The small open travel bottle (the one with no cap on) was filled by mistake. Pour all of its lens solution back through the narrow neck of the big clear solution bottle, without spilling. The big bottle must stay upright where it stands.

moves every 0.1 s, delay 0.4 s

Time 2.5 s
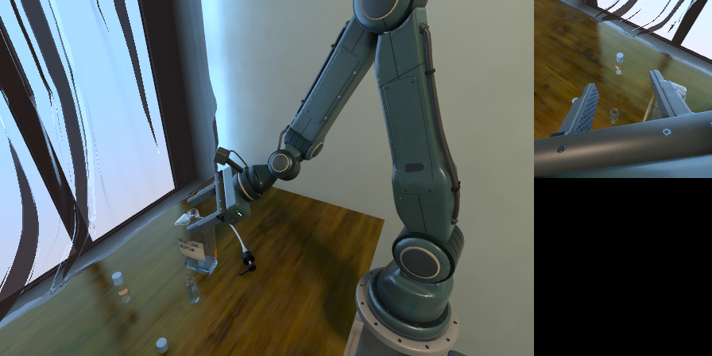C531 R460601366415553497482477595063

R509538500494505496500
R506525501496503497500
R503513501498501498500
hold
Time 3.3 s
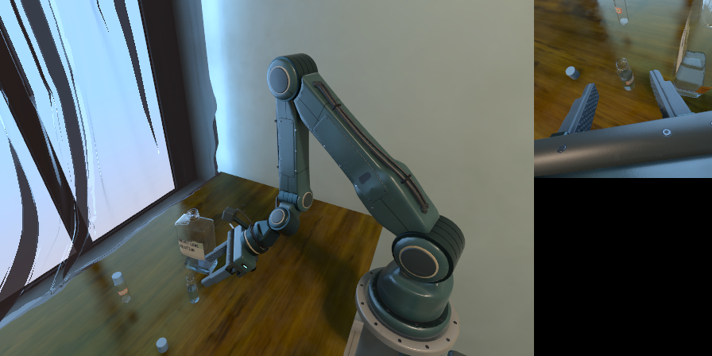C531 R465637364421561494492500600063

R492511499
R485522499
R479530499500500500497
R474533498
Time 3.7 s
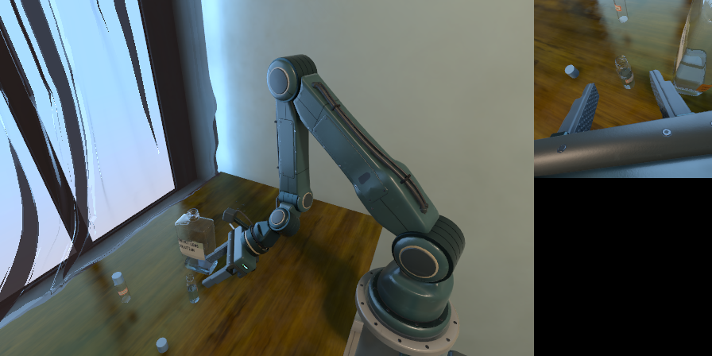C531 R466638364421561494492500600063

R473532498
R479524499500501500497
R486515499
R493506499500500500497
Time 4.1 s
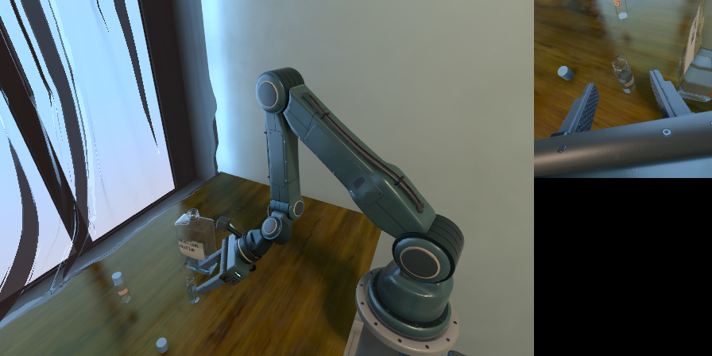C531 R460645364421561494492500600063

R497502500
R500500500500500500497
hold
R500500500500500500497
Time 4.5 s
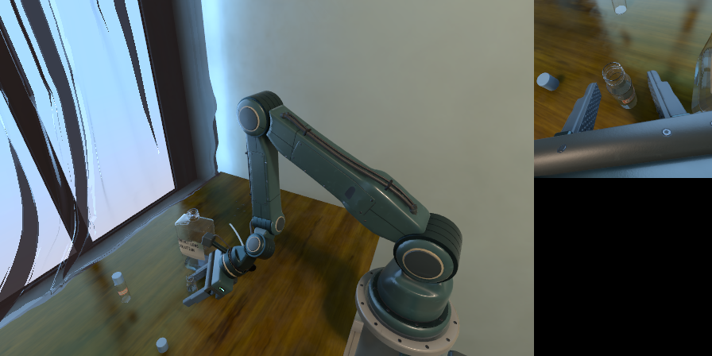C531 R452655363421561494492500600058

R500500500
R500500500500500500497
hold
R500500500500500500497
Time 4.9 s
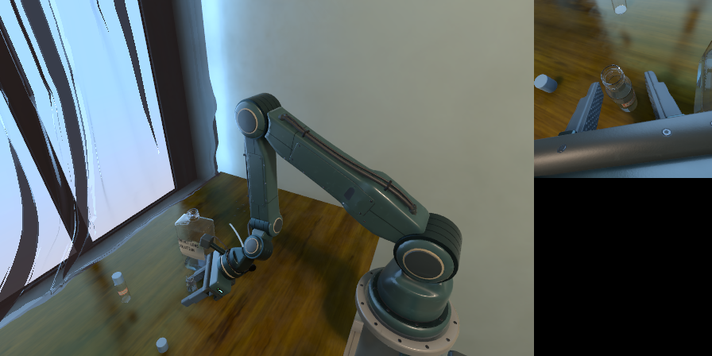C531 R451656363421561494492500600052

hold
R500500500500500500497
hold
R500500500500500500497
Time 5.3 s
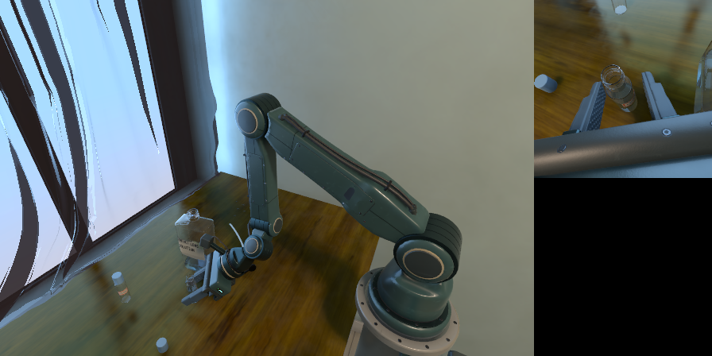C531 R451656363421561494492500600046

hold
R500500500500500500497
hold
R500500500500500500497
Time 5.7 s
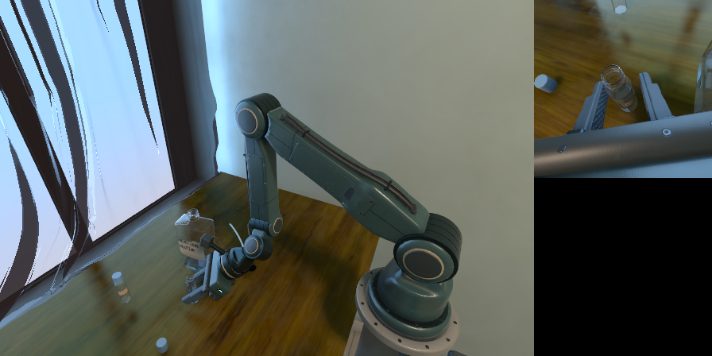C531 R451656363421561494492500600040

hold
R500500500500500500497
hold
R500500500500500500497
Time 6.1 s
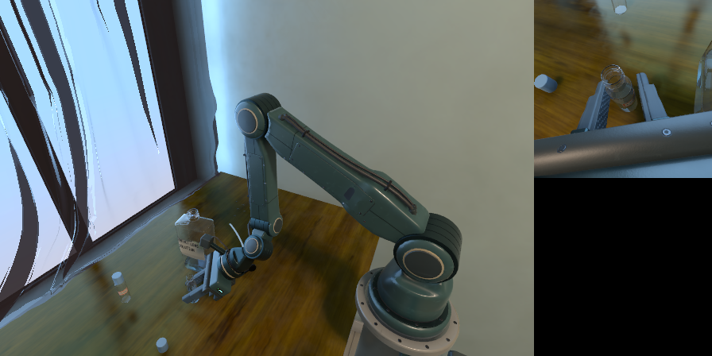C531 R451656363421561494492500600034

hold
R500500500500500500497
hold
hold
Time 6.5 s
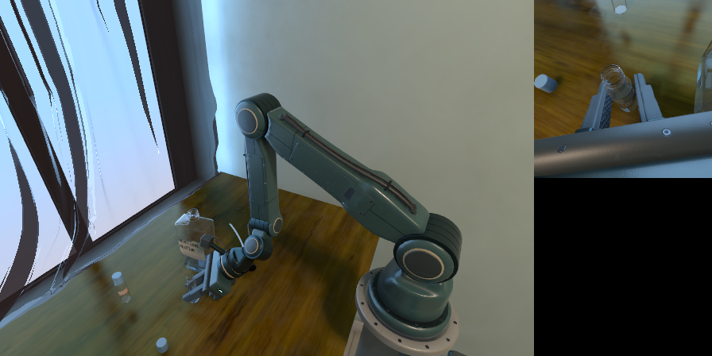C531 R451656363421561494492500600028

hold
R500500500500500500497
hold
hold
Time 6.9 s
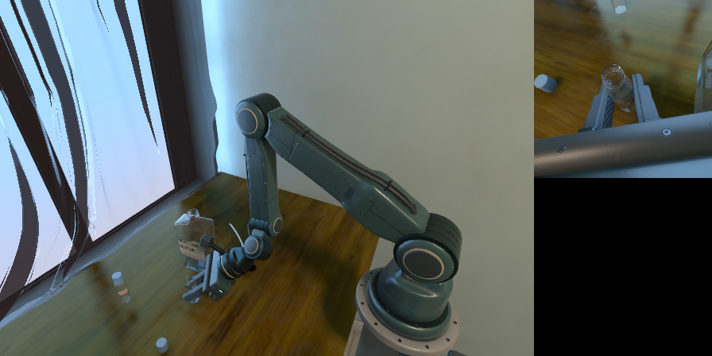C531 R451656363421561494492500600024

R500494500
R501487500
R502474499502499500500
R503463499505497500500
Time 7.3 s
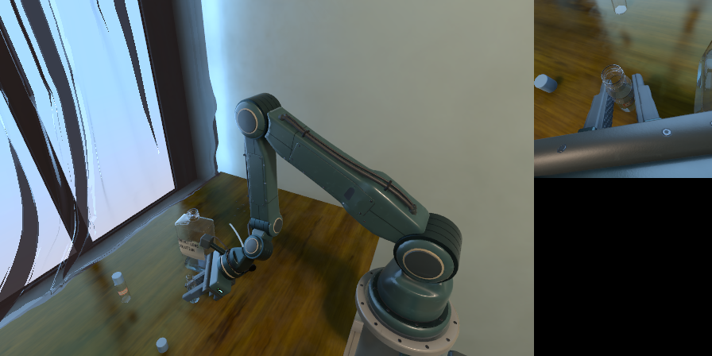C531 R451656363421561494492500600024

R504452501510494501500
R505447503514492502500
R505446506517491502500
R504448509519491502500
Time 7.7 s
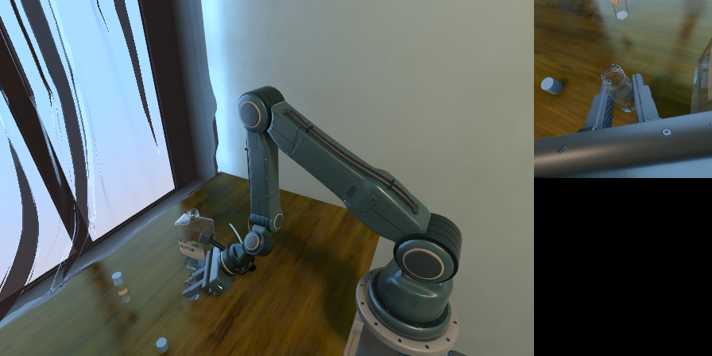C531 R451651363421561494492500600024

R502450513519492501500
R500451517520492501500
R498453523520493501500
R497457529520494500500
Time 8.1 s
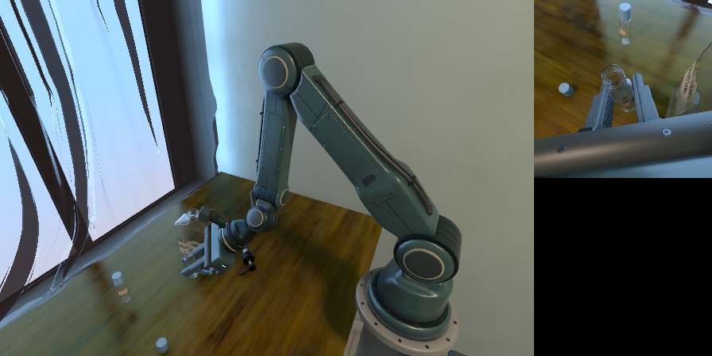C531 R453631364420560497483482597024

R494464537521495500500
R492473542521495499500
R490486548520496498500
R490498550520496498500
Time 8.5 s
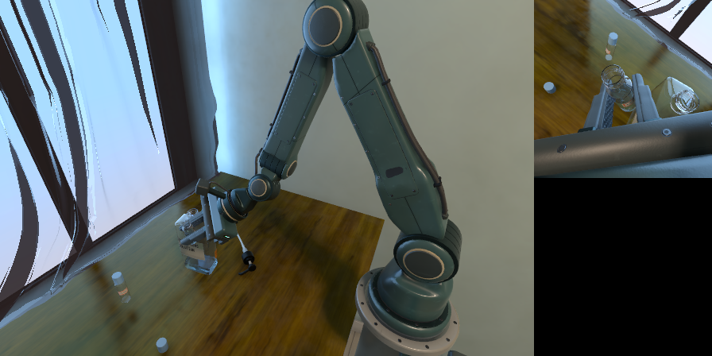C531 R453612370419559504473457586024

R492513548521497497500
R495524544521498496500
R498529533518498496500
R501529525515499496500
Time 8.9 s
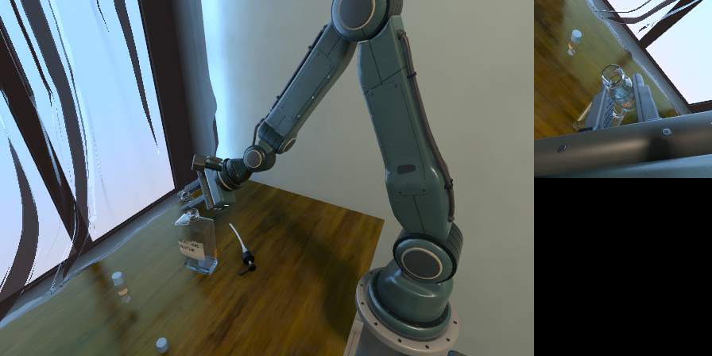C531 R451600386419557515467436569024

R502523514510500497500
R502515507506500498500
R501507502
R501503501501500500500
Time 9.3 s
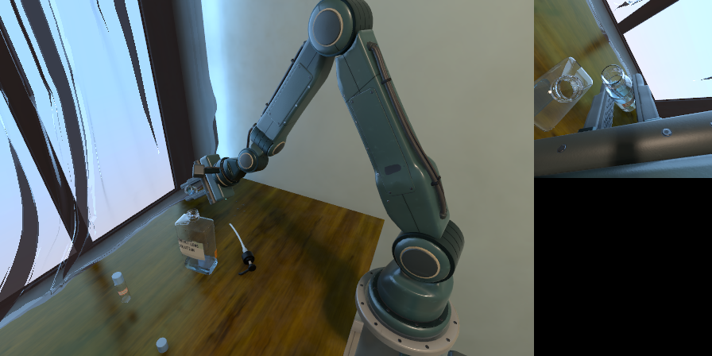C531 R448608403421556527461421548024

hold
hold
hold
hold
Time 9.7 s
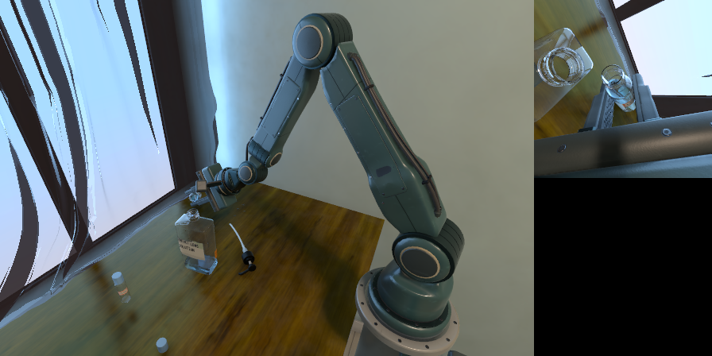C531 R449615407423555532458418540024

hold
hold
hold
hold
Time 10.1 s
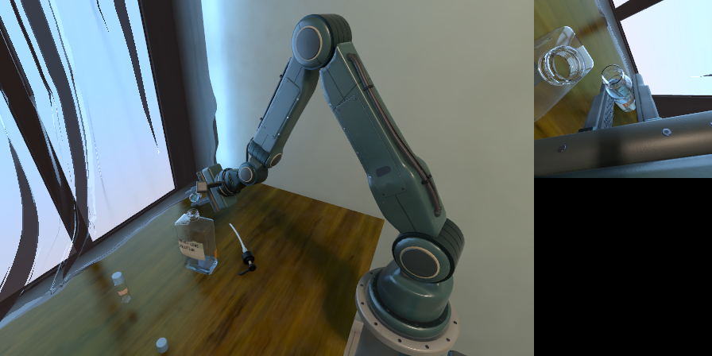C531 R449615407423555532458418539024

hold
hold
hold
hold
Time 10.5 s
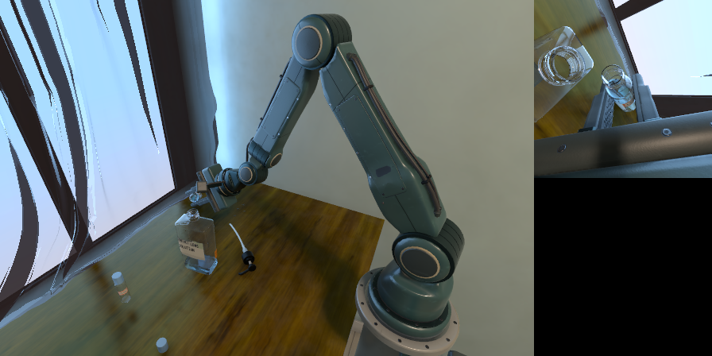C531 R449615407423555532458418539024

hold
hold
hold
hold
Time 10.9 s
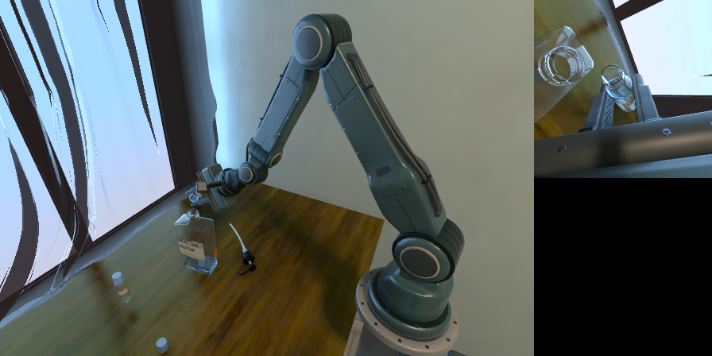C531 R449615407423555532458418539024

hold
hold
hold
hold
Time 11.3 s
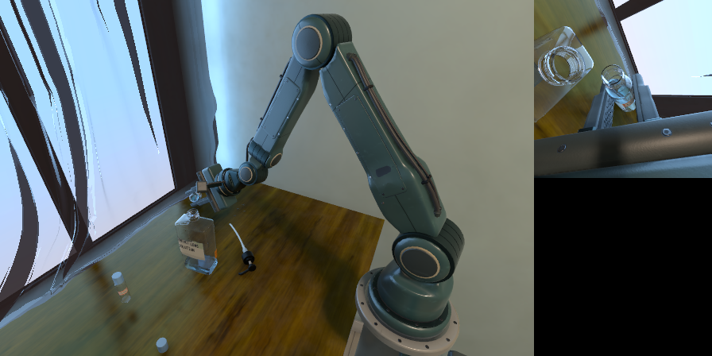C531 R449615407423555532458418539024

hold
hold
hold
hold
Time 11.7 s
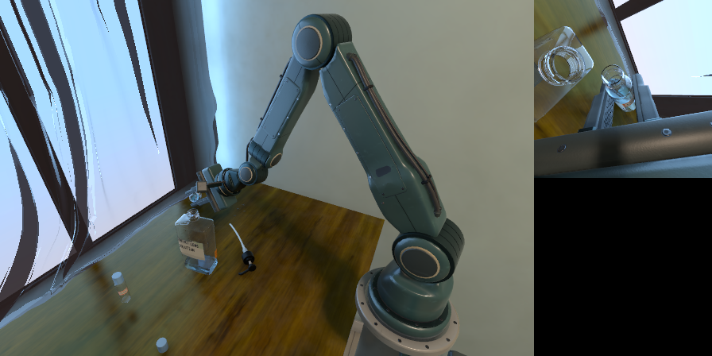C531 R449615407423555532458418539024

hold
hold
hold
hold
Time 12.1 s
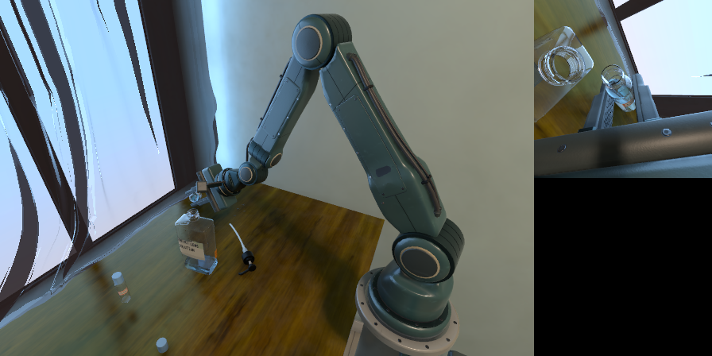C531 R449615407423555532458418539024

hold
hold
hold
hold
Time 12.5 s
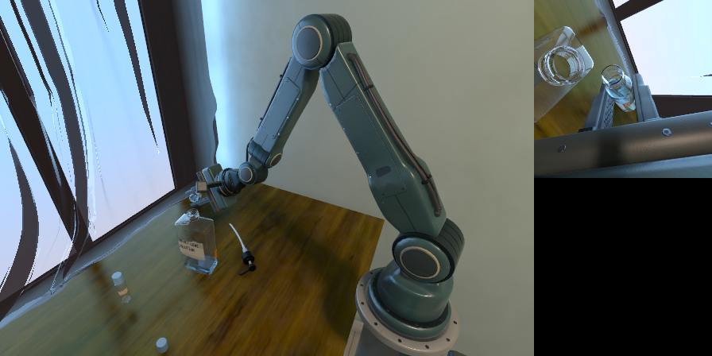C531 R449615407423555532458418539024

R499501499502499500500
R499501498505497500500
R498503497509495499500
R497503497511494499500
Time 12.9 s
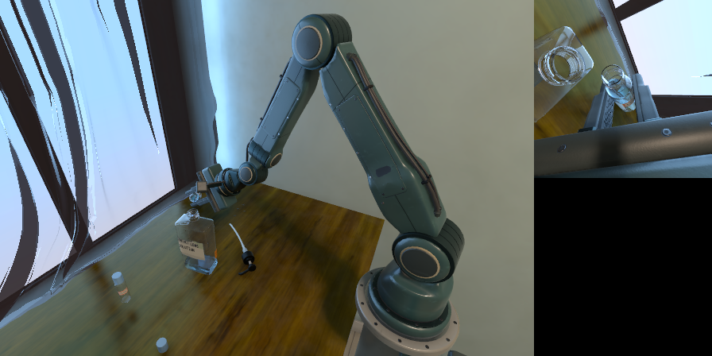C531 R449615407423555532458418539024

R496503497512493499500
R497501498511493499500
R498500498510495499500
R499499499508496499500
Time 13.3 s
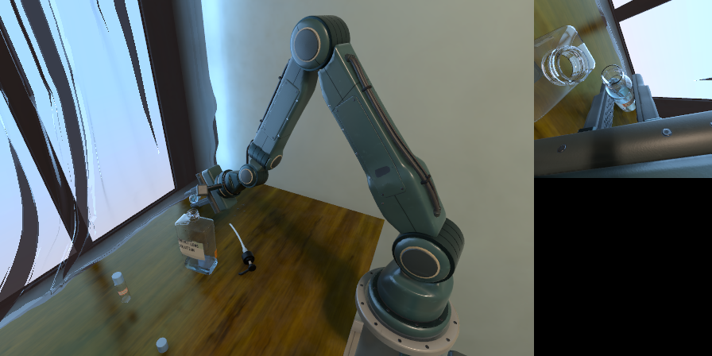C531 R448615407422553533457416533024

R499499499506497499500
R499498500505497499500
R499499500504498500500
R499499500504498500500
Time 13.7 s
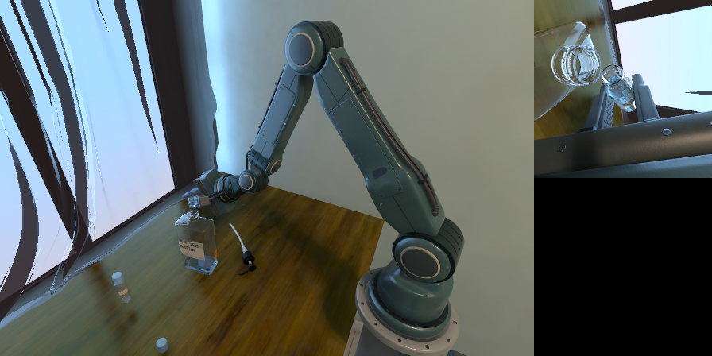C531 R447616406420549534454413516024

R499499500503498500500
R499498500503498500500
R499498500503498500500
R499499500504499499500
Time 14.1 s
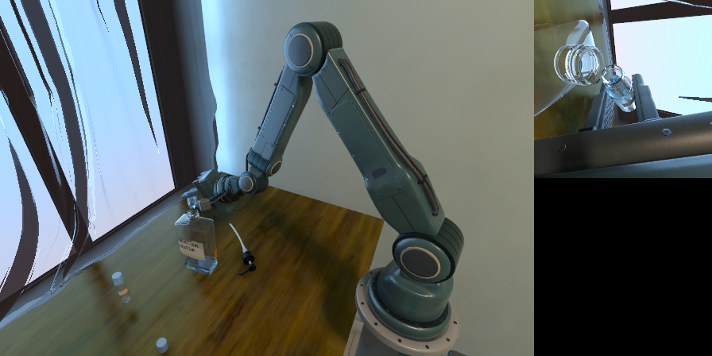C531 R447615406419547534452412507024

R500499500503499499500
R500499500503499500500
R500498500503498500500
R499499500503498500500
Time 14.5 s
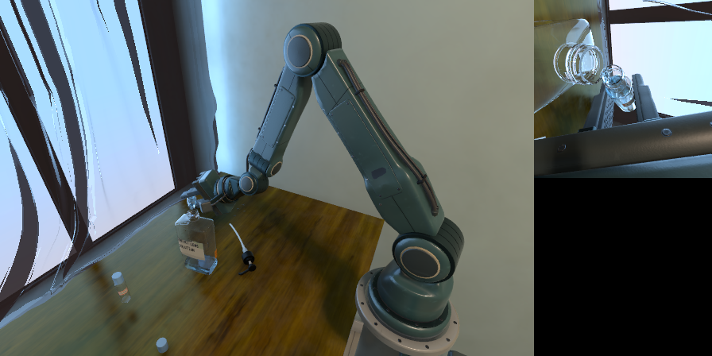C531 R446615406418546534452412502024

R499498500503498500500
R499499500503499500500
R499499499503499499500
R499499499503499499500
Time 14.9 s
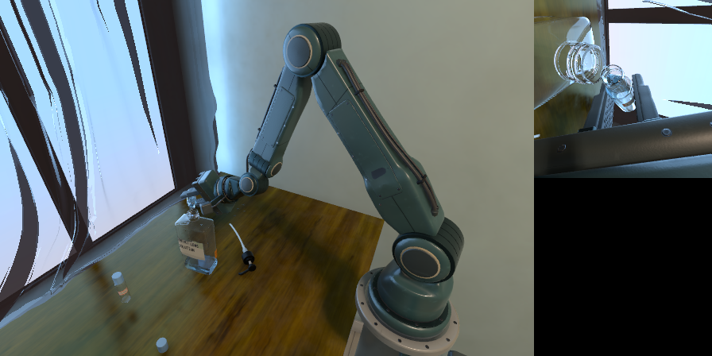C531 R446615406418545535452413498024

R499499499503498500500
R500499500503498500500
R500499500503499500500
R500498500503499500500
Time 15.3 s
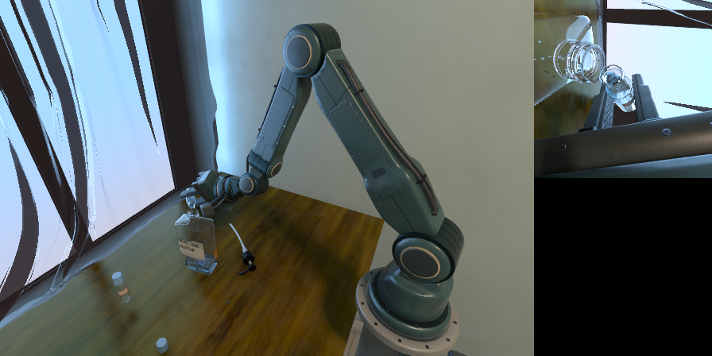C531 R446614406417544535451413493024

R499499499503499500500
R499499500503499499500
R499499500504498499500
R499498500504498500500
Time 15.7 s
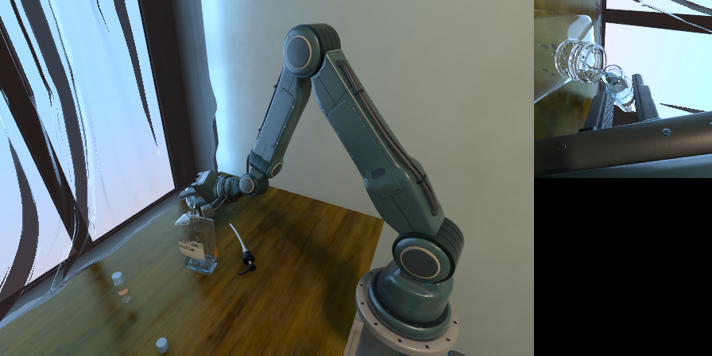C531 R446614405416543535451414488024

R500499500503499500500
R500499499503499500500
R499499499503499499500
R499499500503498499500
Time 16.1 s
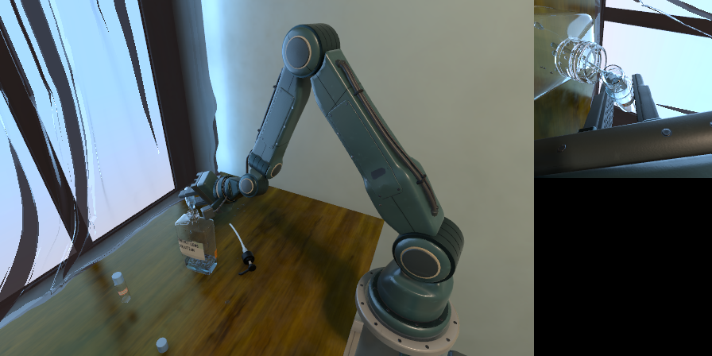C531 R445613405416542535451415484024

R499498500504498500500
R500498500504498500500
R499498499504498500500
R499498499505498499500
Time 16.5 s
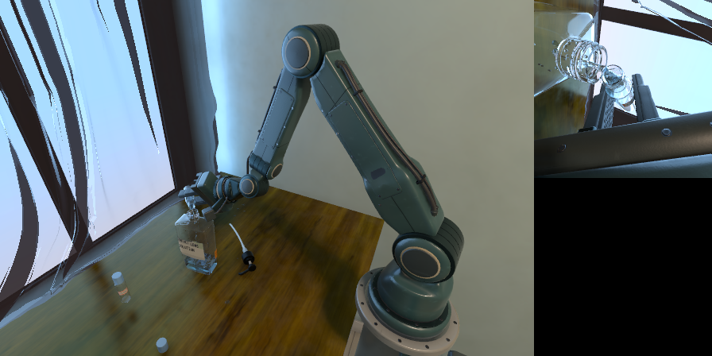C531 R445613405416540536451416479024

R499498499506498499500
R499498498507498499500
R499497498508497499500
R498497498510496499500
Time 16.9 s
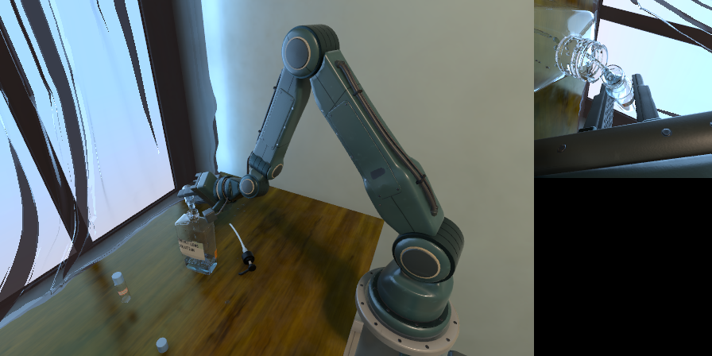C531 R445612405415539535451417473024

R498496498512495499500
R498496497515495498500
R499495496517495498500
R498494494519494498500
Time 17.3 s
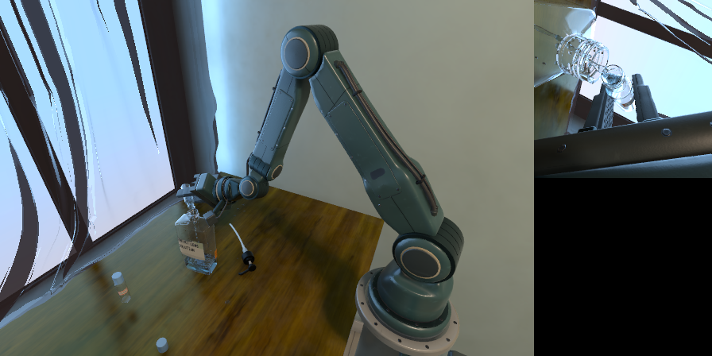C531 R445611404414537536451420466024

R498494494519494498500
R498495494519495497500
R499495494520495497500
R499495494520495498500
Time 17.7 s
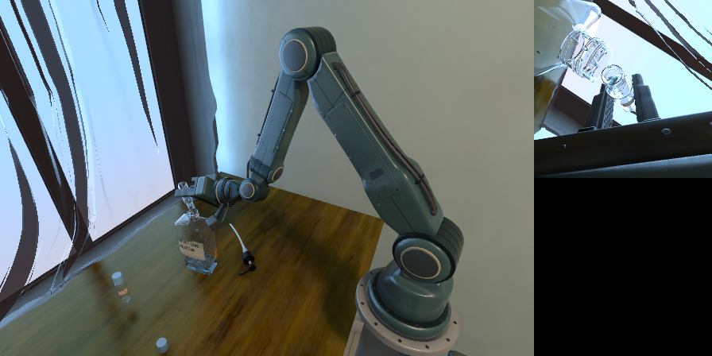C531 R444609403413532537452430447024

R500496495519496498500
R499497495518497498500
R499498495515497498500
R499499497510498499500
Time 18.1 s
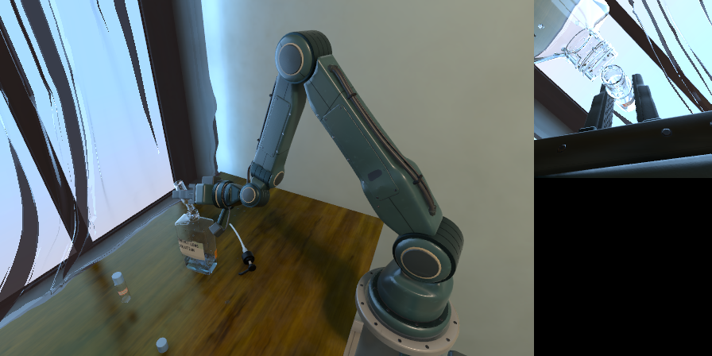C531 R443607401411525538455449427024

R500499499505499499500
hold
hold
hold
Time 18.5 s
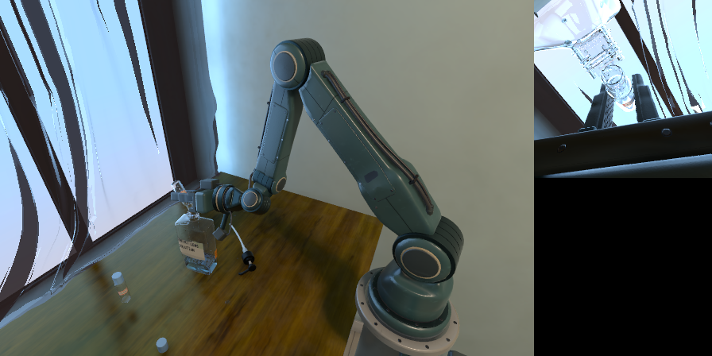C531 R443606399409518538458469415024

hold
hold
hold
R500500501498500501500
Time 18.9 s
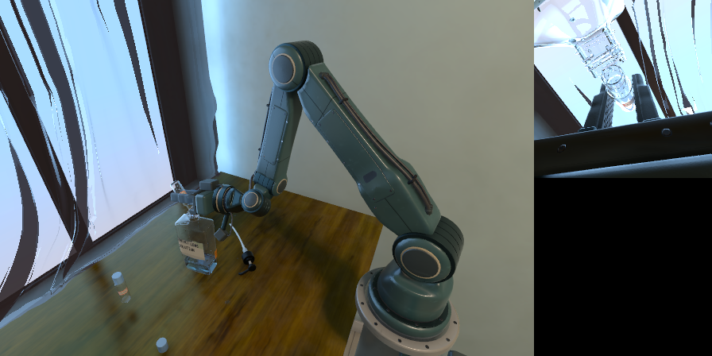C531 R443606398409517538458473413024

R500501502495501501500
R500501503489502501500
R500501504484503502500
R501501507479505503500
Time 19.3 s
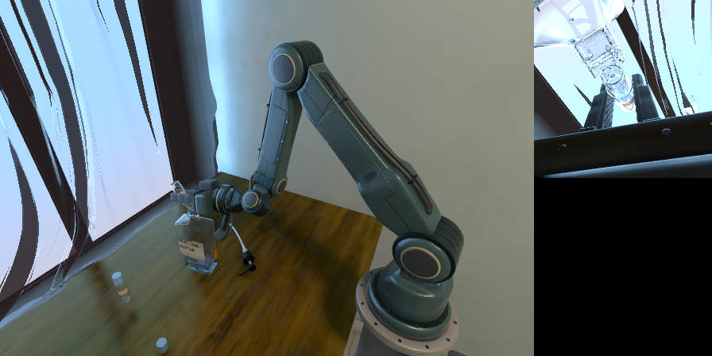C531 R443606398409517538458473413024

R502502508475506503500
R502501508473507503500
R503502508473507503500
R503502507473508503500
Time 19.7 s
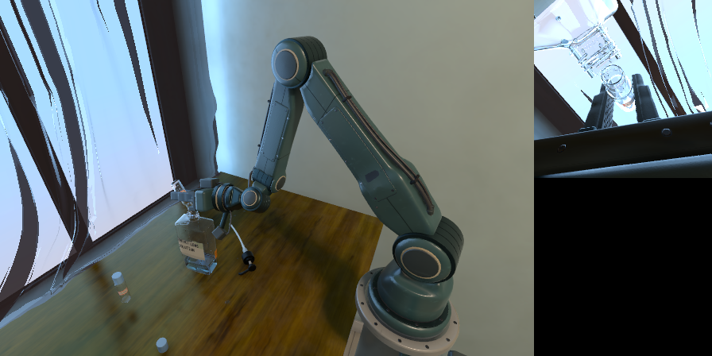C531 R443606399410520538457461418024

R503501507474509503500
R503500504474510503500
R503499500474509504500
R499496485473507504500
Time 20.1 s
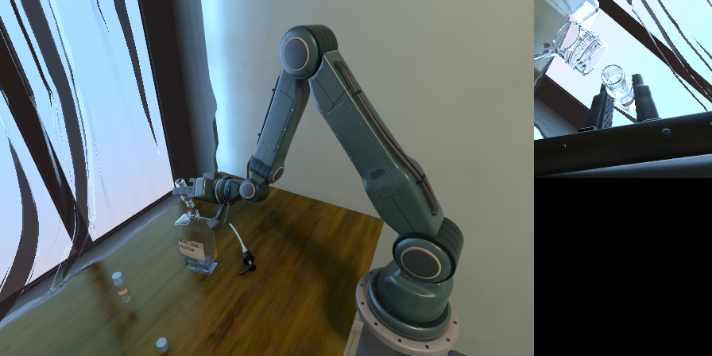C531 R444607402412530537453435441024

R495493470472505505500
R494493458470504505500
R496496455469504505500
R499502455468505504500
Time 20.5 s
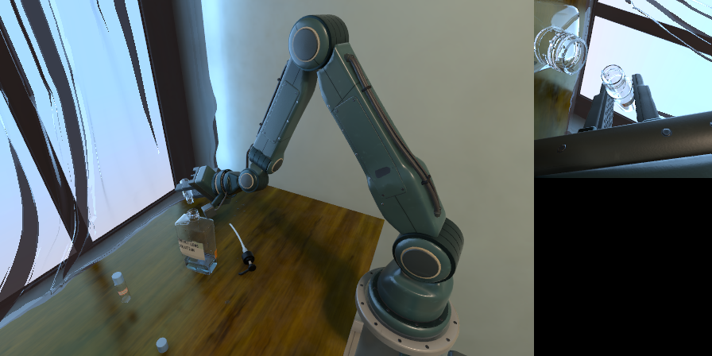C531 R445607404415539535451417473024

R500508457468506503500
R503516460469507501500
R505523464469508500500
R507530469469509499500
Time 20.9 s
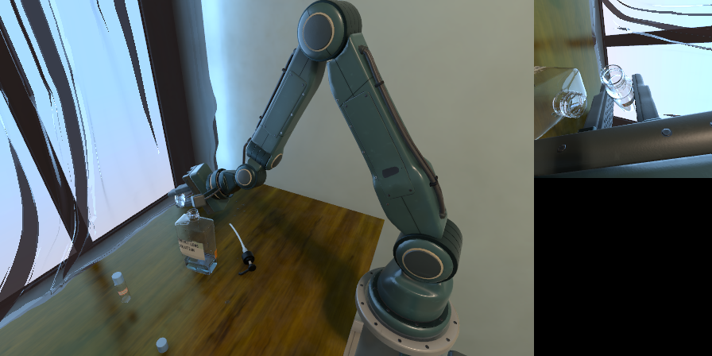C531 R443605390414545524456411511024

R507534475470510499500
R507537480470511498500
R507539485470512497500
R508541489471512497500
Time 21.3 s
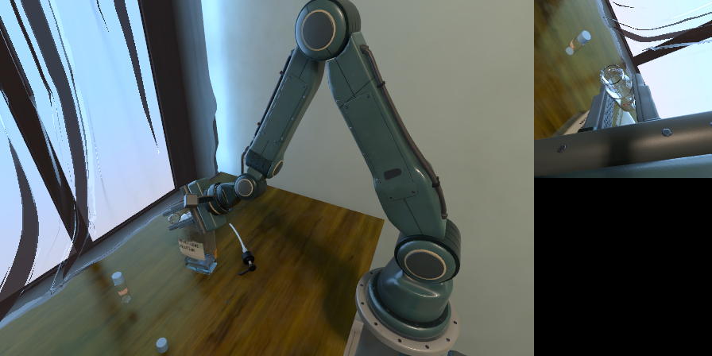C531 R444610374415551512461423551024

R508543491472513496500
R507543494474514496500
R505542496476513496500
R504539498481511497500
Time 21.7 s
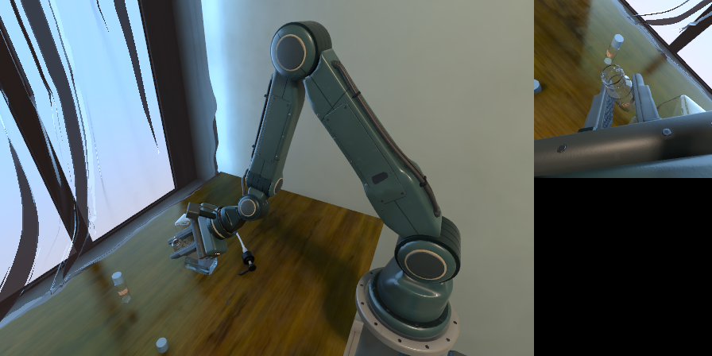C531 R447624366417556502469452582024

R504535499486508497500
R503529500492505498500
R502523501
R501516500
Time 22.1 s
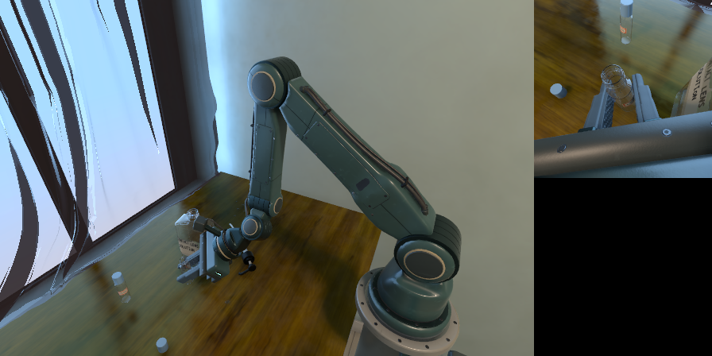C531 R450639363420560496483483597024

R500510500
hold
hold
hold
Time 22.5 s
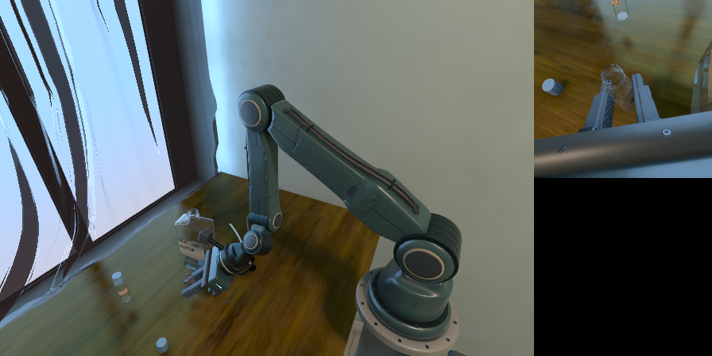C531 R451653363421562494492500600024

R500500500500500500523
hold
hold
hold
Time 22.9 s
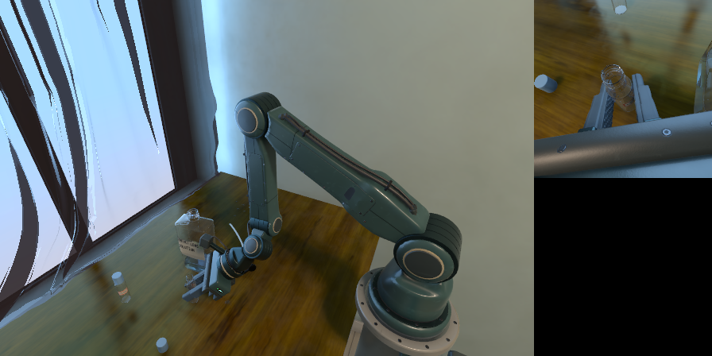C531 R451656363421562494492500600024

hold
hold
hold
hold
